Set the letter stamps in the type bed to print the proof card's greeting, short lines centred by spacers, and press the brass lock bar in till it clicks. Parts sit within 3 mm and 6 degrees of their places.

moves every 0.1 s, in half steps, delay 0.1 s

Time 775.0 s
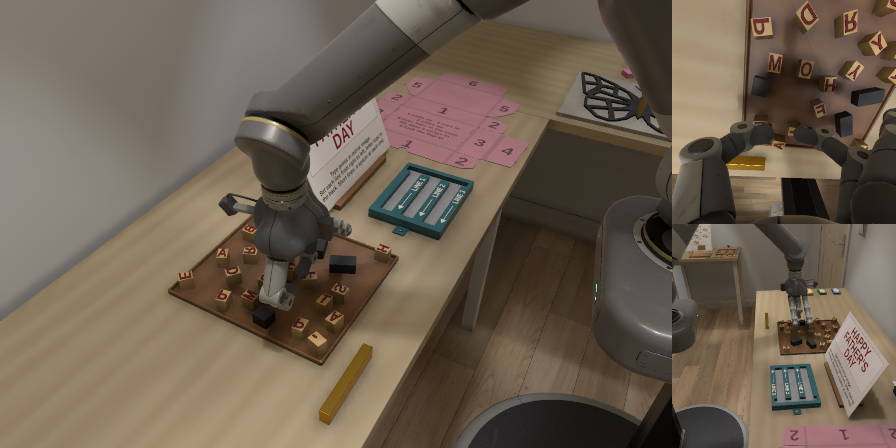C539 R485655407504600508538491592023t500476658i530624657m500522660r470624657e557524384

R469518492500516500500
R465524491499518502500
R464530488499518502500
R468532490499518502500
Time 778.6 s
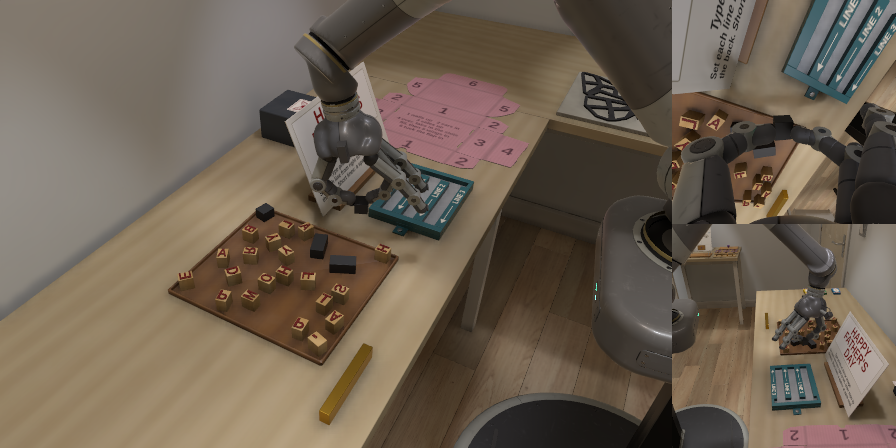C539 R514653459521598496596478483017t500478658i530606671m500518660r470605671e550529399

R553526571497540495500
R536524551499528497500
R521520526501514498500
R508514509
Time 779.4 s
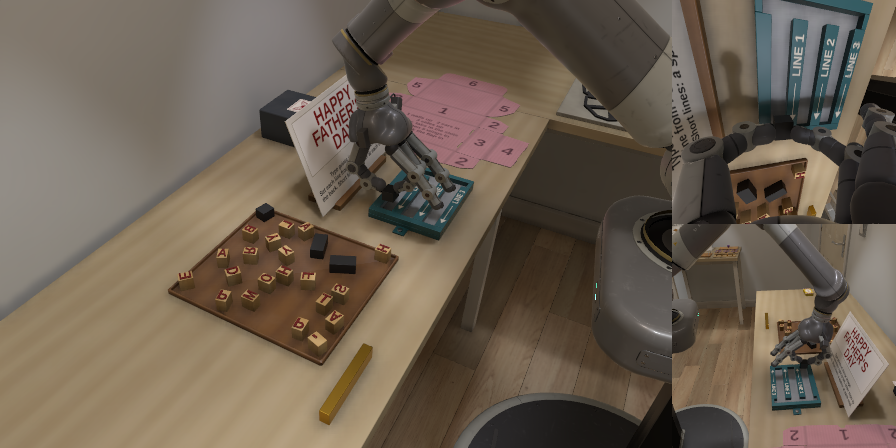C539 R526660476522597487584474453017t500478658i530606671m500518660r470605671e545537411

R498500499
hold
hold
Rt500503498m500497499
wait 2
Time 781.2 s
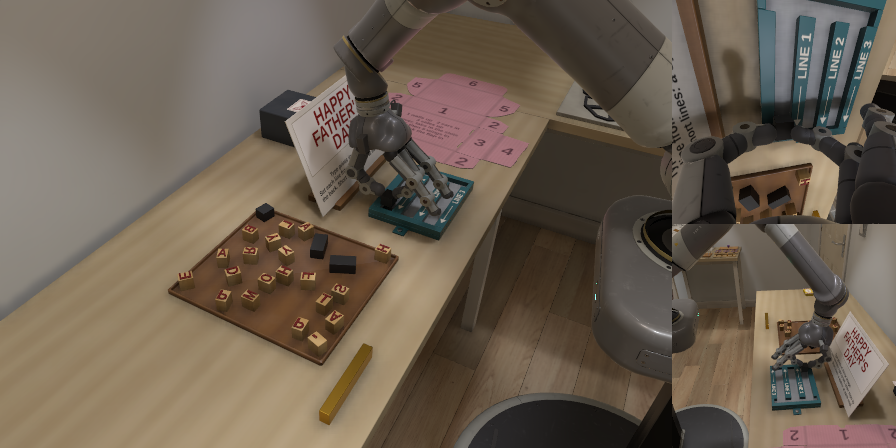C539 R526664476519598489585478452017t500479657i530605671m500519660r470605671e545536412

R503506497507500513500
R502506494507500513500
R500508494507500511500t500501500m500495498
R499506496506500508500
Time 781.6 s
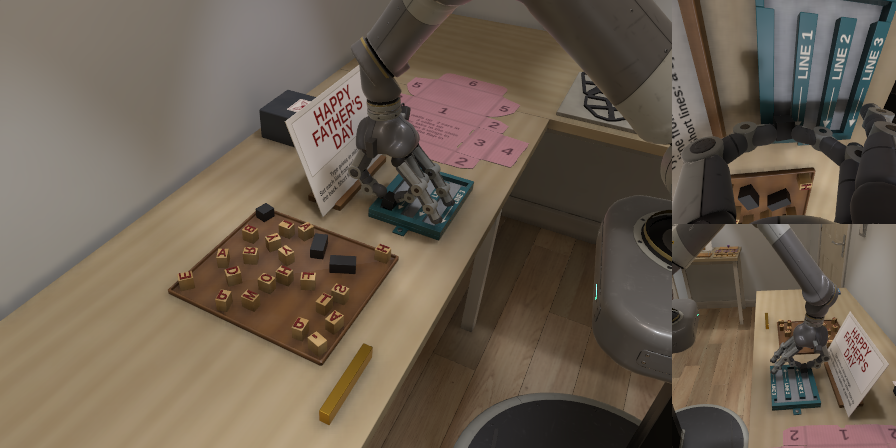C539 R527665476511599493586487451017t500479657i530605671m500520661r470605671e548533410

R499504497
R498504499
hold
hold
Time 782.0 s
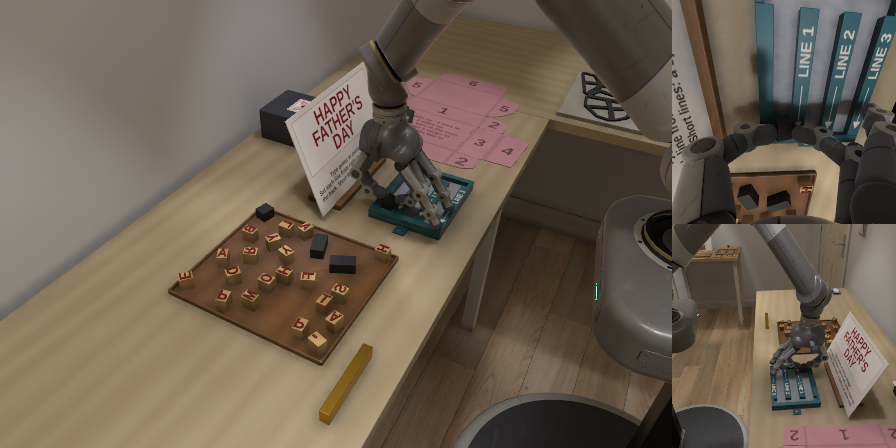C539 R527665475507600496587492451018t500479657i530605671m500520661r470605671e550531409

R496502499m500497499
R496500501t500500499m500499500
Rt500498500m500501500
R497500501t500496500m500503500
hold
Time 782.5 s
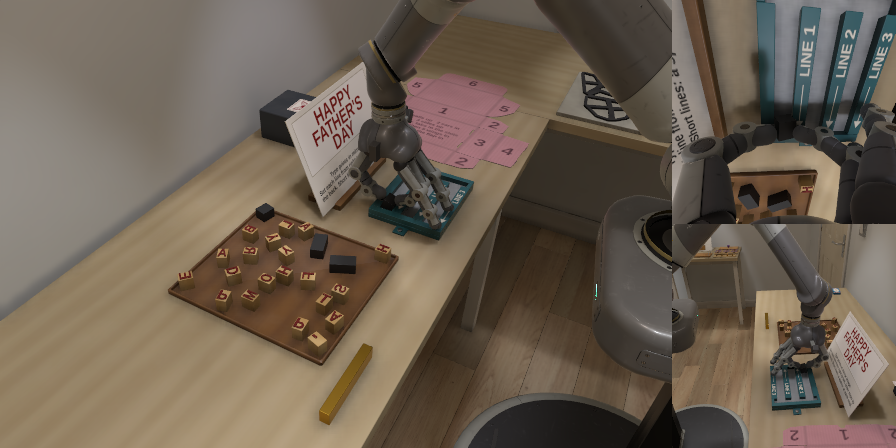C539 R526665475507600496587492451021t500478657i530605671m500522661r470605671e550531409

hold
Rm500501500
hold
Ri500507496m500501499r500507495
Rt500499501i500513491m500500499r500513491
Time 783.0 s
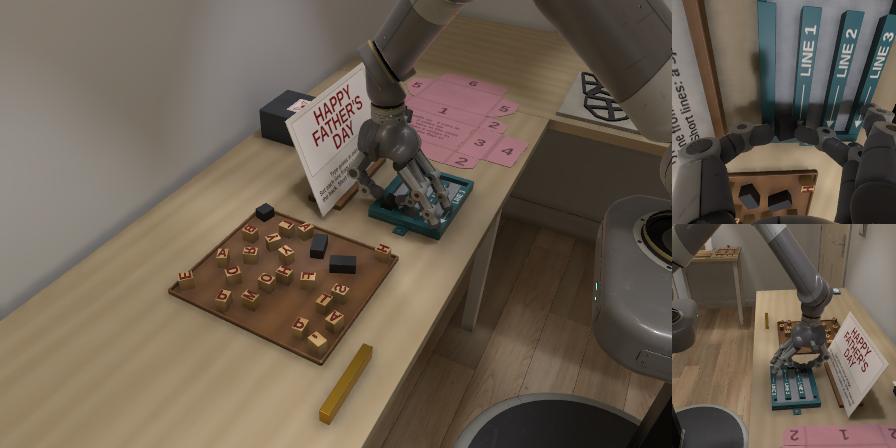C539 R526665475507600496587492451025t500476657i530606671m500524661r470605671e549531409

Ri500514490r500514490
Ri500511491r500511492
Ri500508493m500499500r500509493
R500496500t500501501
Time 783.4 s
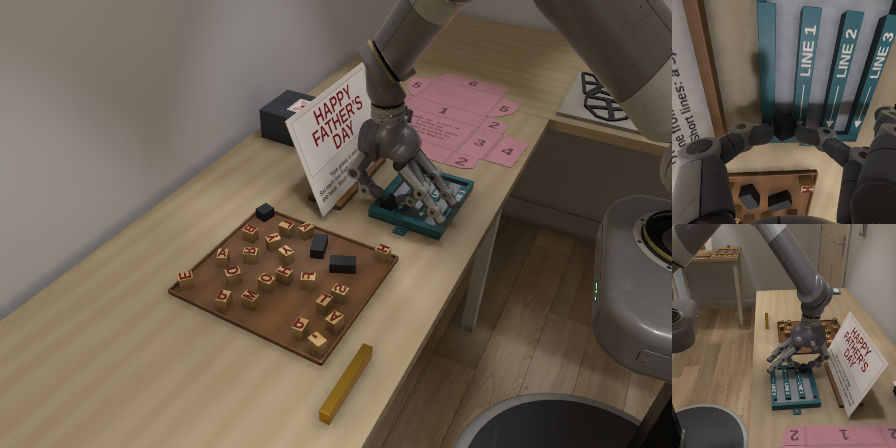C539 R526665475507600496587492451026t500475657i530621660m500524660r470620661e549532409

R500490500t500500501
R500482500t500503499i500499501m500495498r500498501
R500472500t500501500i500501500m500499500r500499500
R500454500r500501499
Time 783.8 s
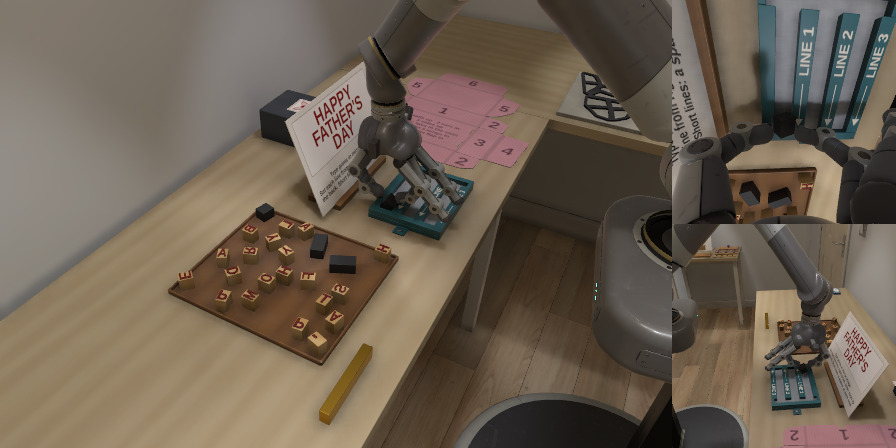C539 R526663475507600496586492450024t500475658i530624657m500522660r470624658e550530409

R501440498
R500444500500494500500
R500460500500484500500
R503480499500462500500
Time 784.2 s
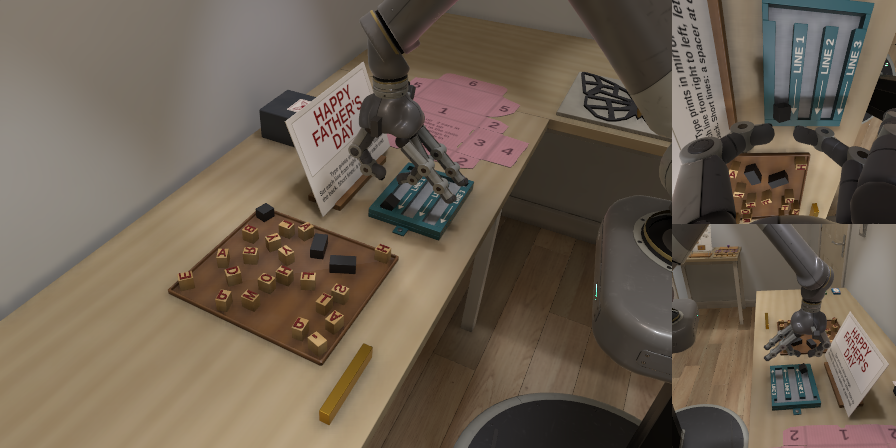C539 R526652475507600496587492452023t500476658i530625657m500522660r470625656e556525406

R505494497499438502500
R508500496499420502500
R508500496501410503500
R508500496501406504500
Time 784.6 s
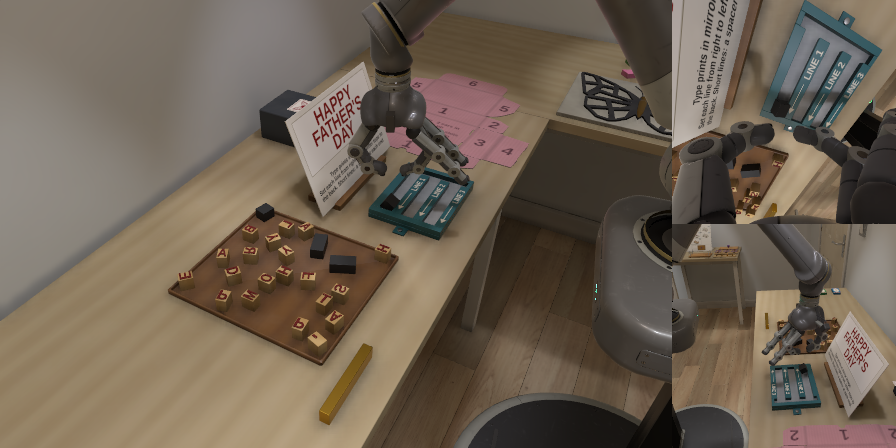C539 R527649475507600499600493494023t500476658i530625657m500522660r470625656e562521407

R508500496499406504500
R507500498497408501500
R508500496497414501500
R505500497499432502500
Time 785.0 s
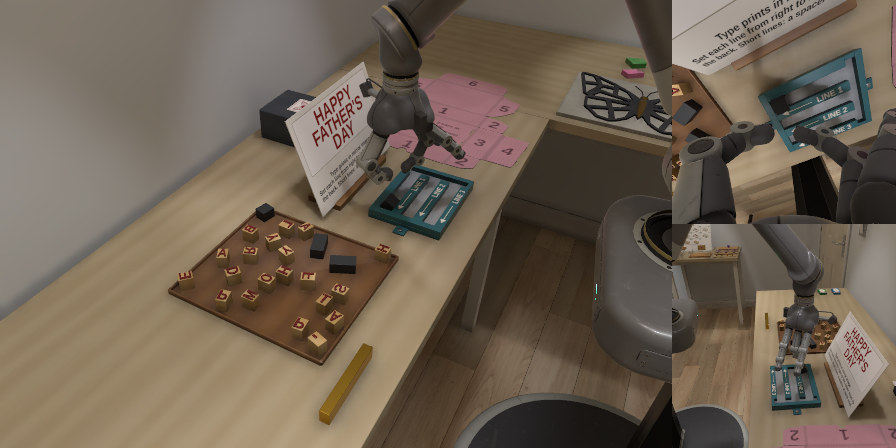C539 R529650474504600503573496568023t500476658i530625657m500522660r470625656e571515412

R504498499499454502500
R503500499499476502500
R501500498500492500500
hold
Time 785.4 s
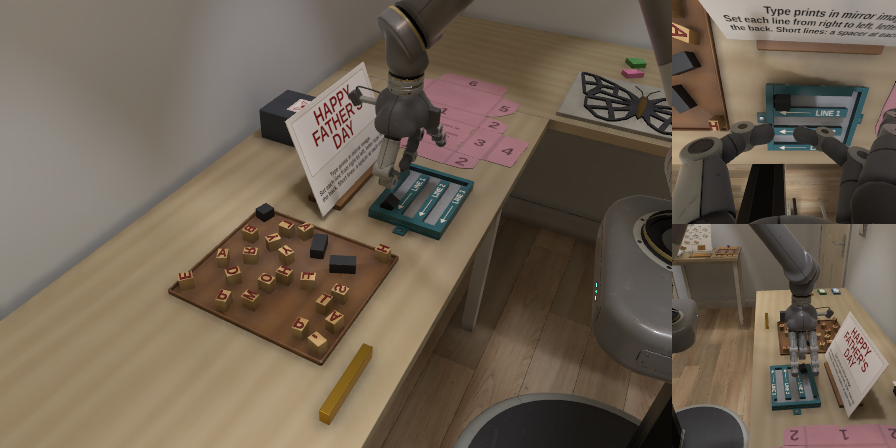C539 R529649473501600503550497587023t500476658i530625657m500522660r470625656e574514414

hold
hold
hold
hold
R499506502503500505500t500497500m500503500
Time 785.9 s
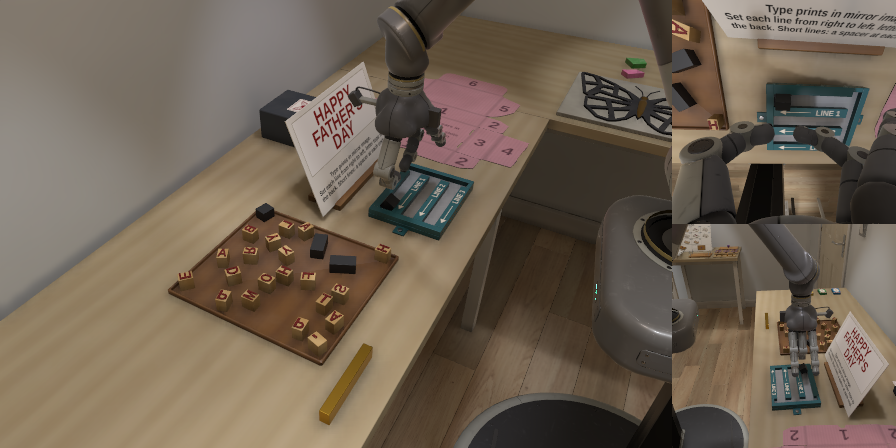C539 R529649473502600503549496587023t500476658i530625657m500522660r470625656e574514413

R497512503507498513500
R496522505510498520500
R494532505513500525500
R492540504513500525500
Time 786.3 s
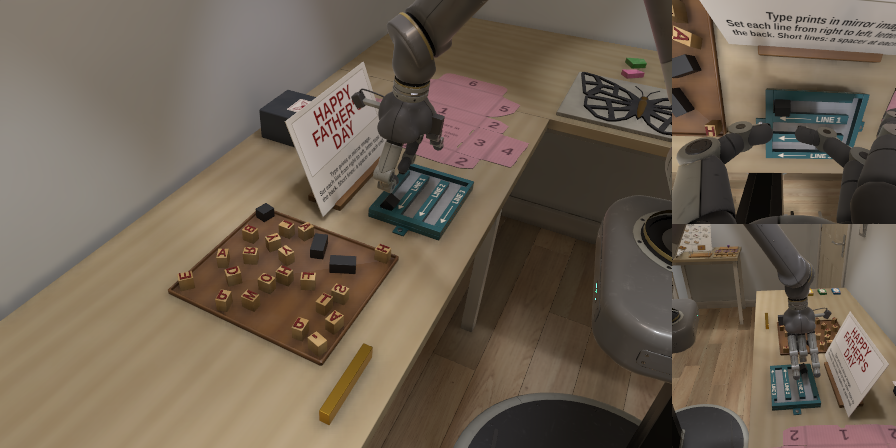C539 R529652474493599508549497587028t500474658i530625657m500524660r470625656e576513414

R494542505514498523500
R498540506510500516500
R499534502505500510500
R498520499
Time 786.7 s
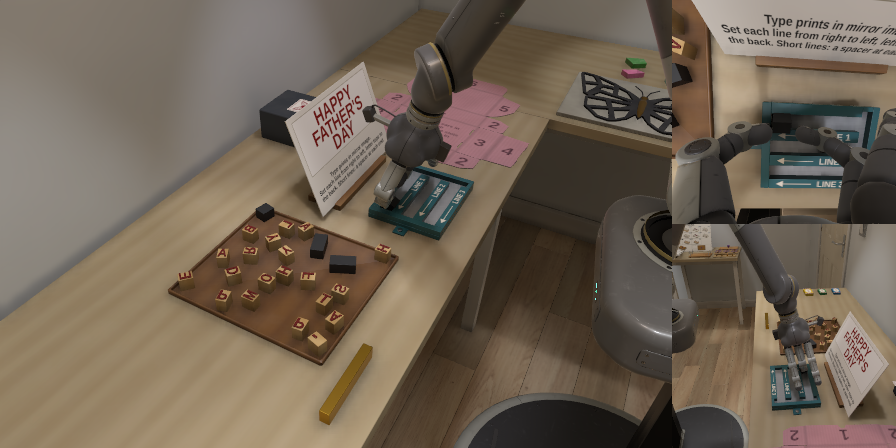C539 R527662476477596516549497587028t500473658i530625657m500525660r470625656e578514423

R497508501t500506500m500496500
R498502499t500507500m500495500
R501502498m500495500
Rm500495500
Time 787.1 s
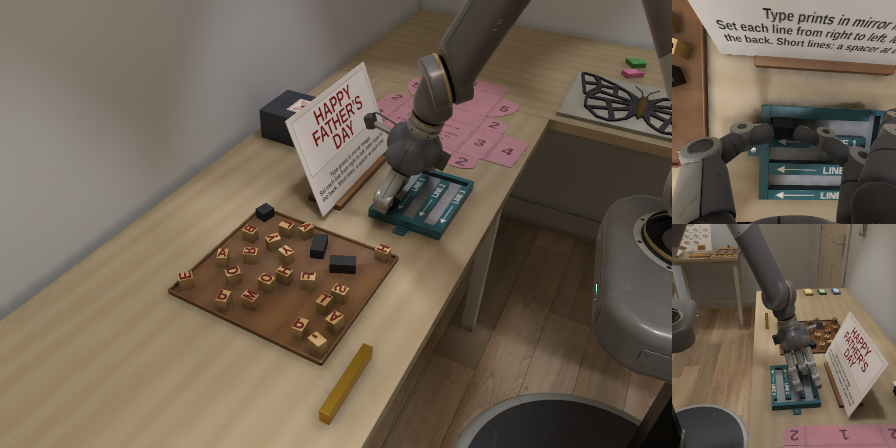C539 R527664475476596517549497587020t500478658i530625657m500521660r470625656e578515424

Rt500499499m500498499r500499501
Rt500501498i500497503m500495498r500494505
Ri500493506m500495497r500493506
Rt500503498i500492506m500495498r500493506
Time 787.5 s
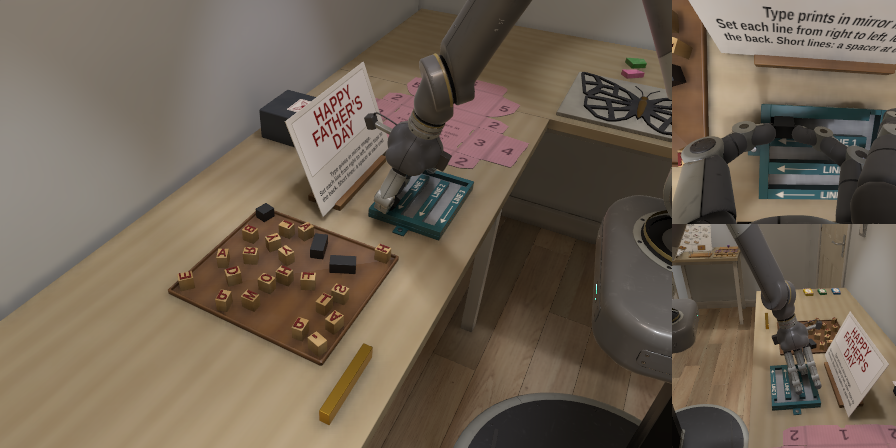C539 R527664475476596517549497587020t500477658i530624657m500520660r470624658e579515424

Ri500492506r500492506
Ri500492506r500492506
Ri500492505r500492506
Ri500492505r500492505
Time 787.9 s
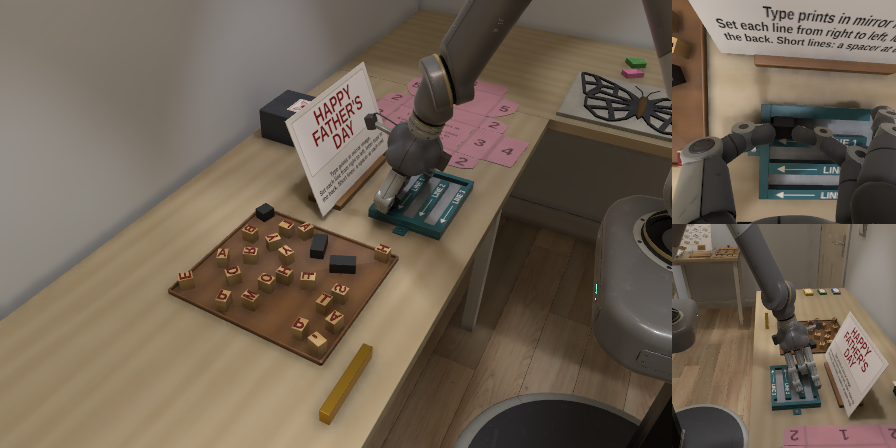C539 R527664475476596517549497587020t500477658i530613666m500520660r470613666e578515424

Ri500492505r500493504
R500498500i500492505
R500486500i500493504r500493504
R500472500r500493504
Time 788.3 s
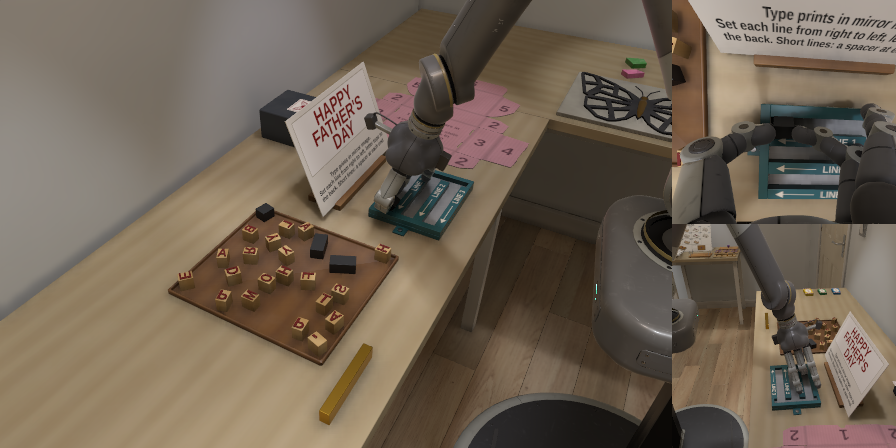C539 R527664475476596517549497587020t500477658i530603672m500520660r470607670e579514423

R500454500i500499500m500496498r500496502
R500444500i500502499r500499500
R500450500r500501499
R501464498t500503499m500495498
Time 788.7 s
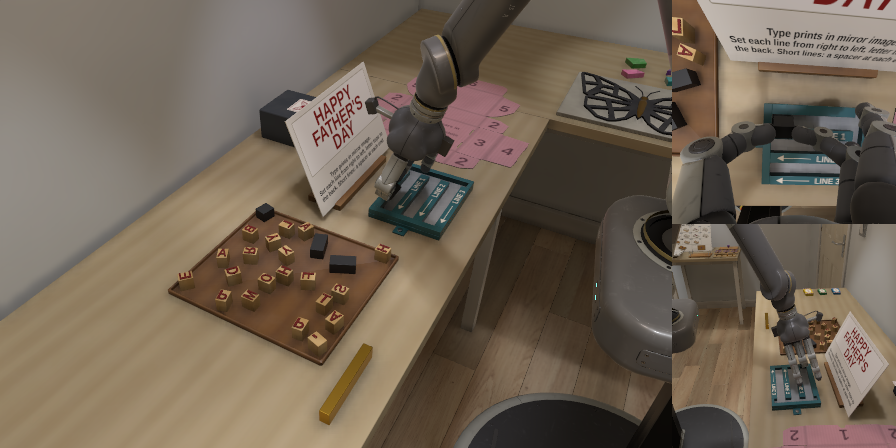C539 R527653475476595517549497587020t500477658i530602673m500520660r470602673e584510416

R501482490497504495500i500499500r500500501
R505494477495510490500i500498501r500498501
R511500453489520482500e484502470
R517502432483530474500e479504466
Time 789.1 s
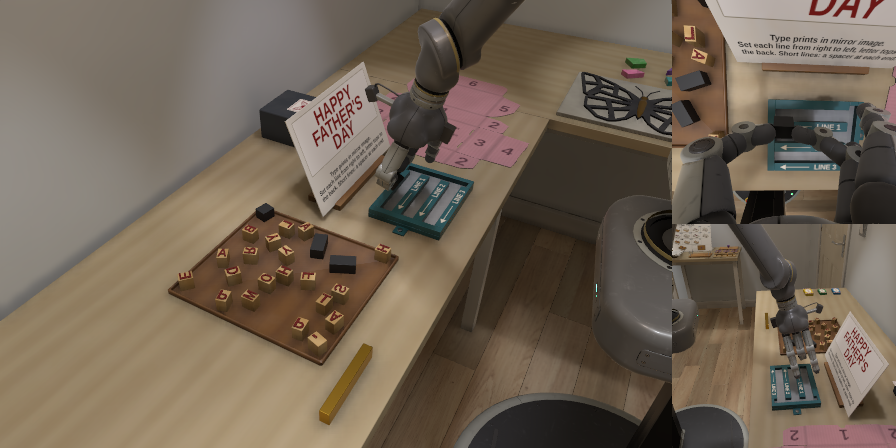C539 R528650473479597516552497585019t500477658i530601673m500520660r470602673e584509412

R521506421479536468500
R521516414475538467500
R523530413474538471500
R522540419472536474500
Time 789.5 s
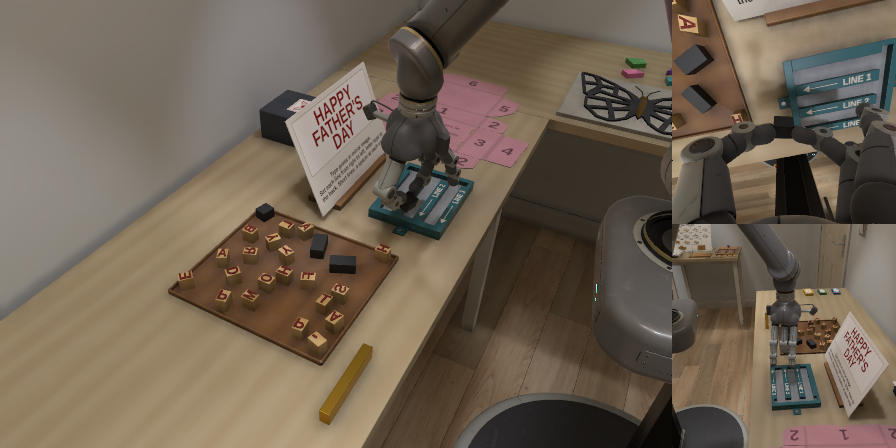C539 R533652454506600501574495567019t500477658i530601673m500520660r470600673e575512405

R518542436475528479500
R512542456481520486500
R508534475
R503524490496504499500
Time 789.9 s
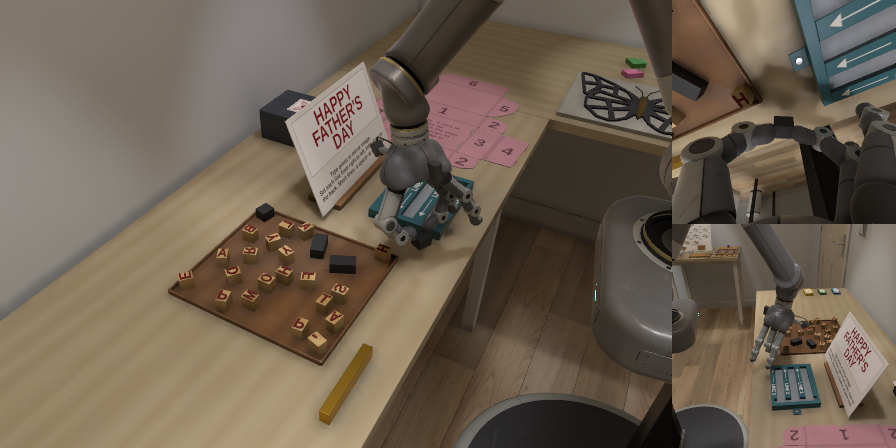C539 R537661441518597484585493553019t500477658i530601673m500520660r470600673e566517406

R501520498
R499522502
R500520500
R500516500
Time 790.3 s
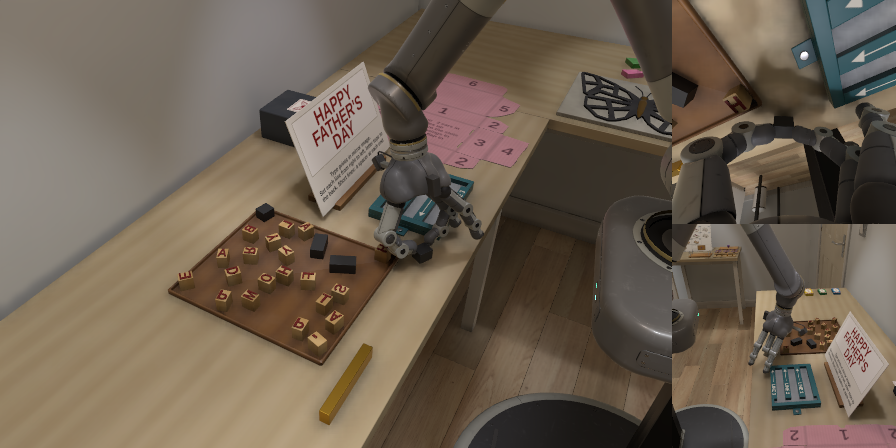C539 R537665440518597483585494552019t500477658i530601673m500520660r470600673e564519407

R500510500
R500506500
R500504500
hold
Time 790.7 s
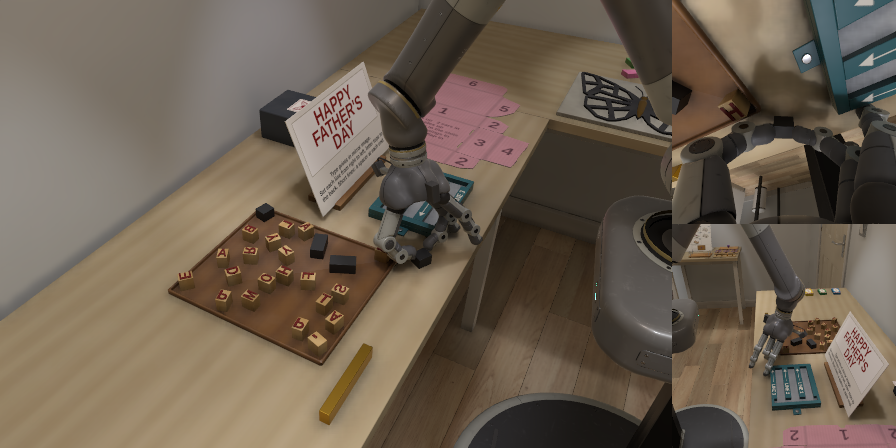C539 R537668440518597483585494552019t500477658i530601673m500520660r470600673e562521408

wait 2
Rt500501499m500497499
R500498500t500501500m500499500
Rt500498500m500502500
R500496500t500499500m500501500
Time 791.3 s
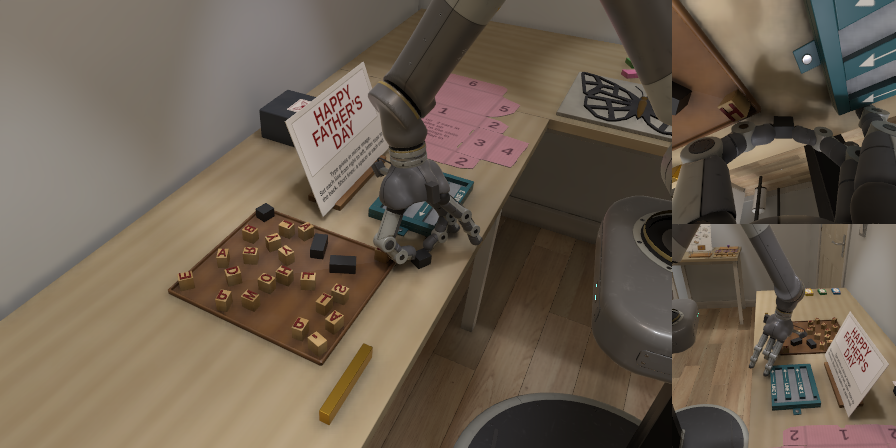C539 R537668440517597483585494552020t500477658i530601673m500520660r470600673e562521408

R500484500t500498500i500502499m500502500r500502499
R500466500500498500500t500499500i500512493r500512493
R501446498500494500500i500516490r500515491
R503434499502484501500i500516489r500515490
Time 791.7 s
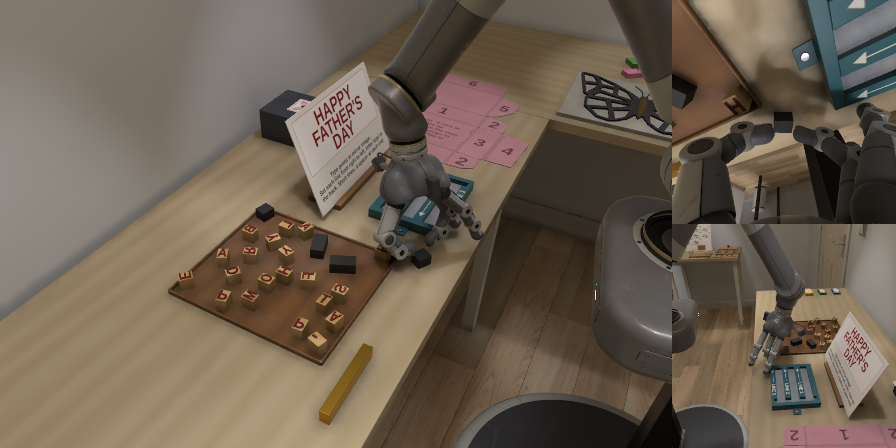C539 R537663440518597483585494553023t500476658i530607670m500522660r470607670e567517406

R504442501505462504500i500512490r500512491
R504458499506440506500i500508493r500509493
R507478498506420508500i500505495r500507495
R509492499507408511500i500503498r500504497
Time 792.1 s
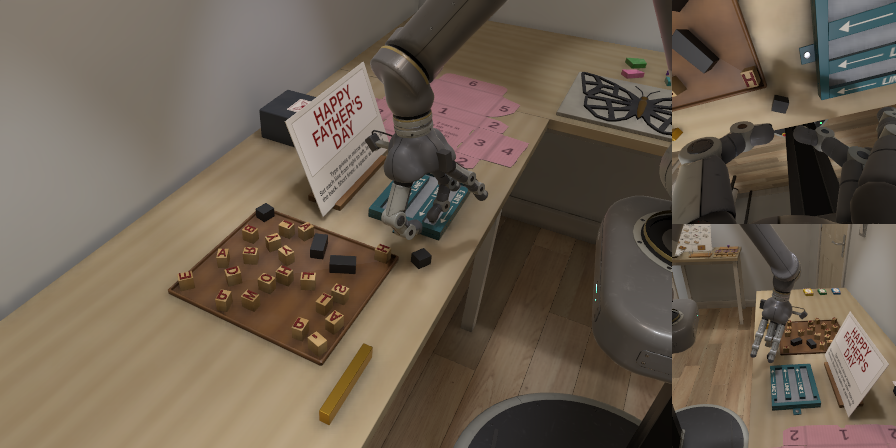C539 R538651440518598493561495579023t500476658i530622659m500522660r470622659e579510402

R511500499507406513500i500502499
R510504501504406514500
R510508501500408515500
R510510501498416514500
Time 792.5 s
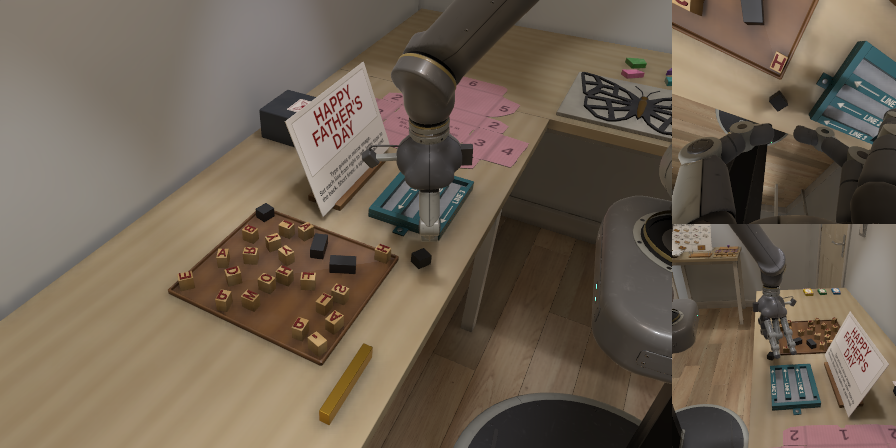C539 R540651441509599506502494600023t500476658i530625657m500522660r470624657e586507402

R508510502496434511500
R504510501498454508500
R502508501499476504500
R502504501499492502500
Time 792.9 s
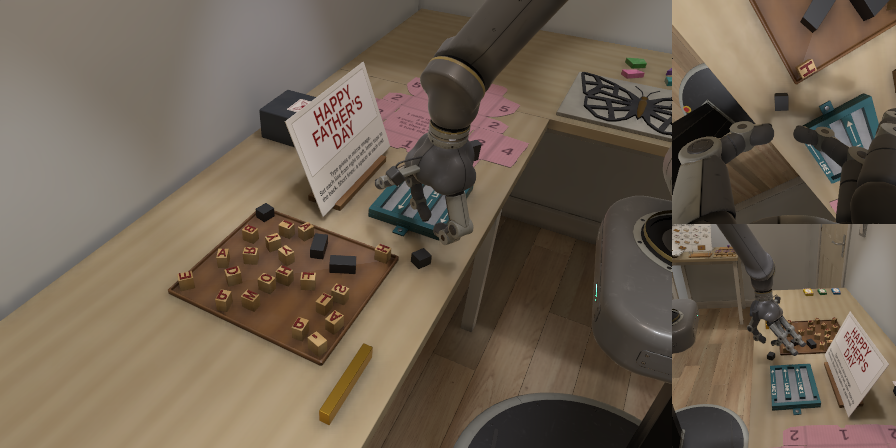C539 R541654441498600506452494588023t500476658i530625657m500522660r470624657e592506404

hold
R500502500
hold
hold
